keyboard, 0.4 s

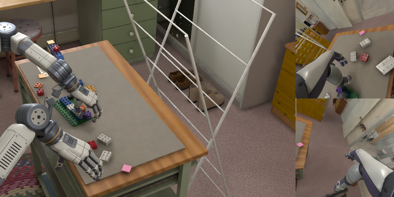R -164 919 858, 0 100 0, 100 0 -9, 96, tips 15 -12 123, 21 106 124, 4 106 125, -13 107 122, -28 104 102. L -198 1119 1324, 0 100 1, -98 -1 17, 41, tips 15 -19 124, 24 -75 125, 7 -75 125, -10 -39 65, -22 -38 59. Base. Camera 1214, 2 61 79, 100 -4 0

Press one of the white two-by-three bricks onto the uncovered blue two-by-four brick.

L> d43 f15 s78 e3 ring 0 -1 1
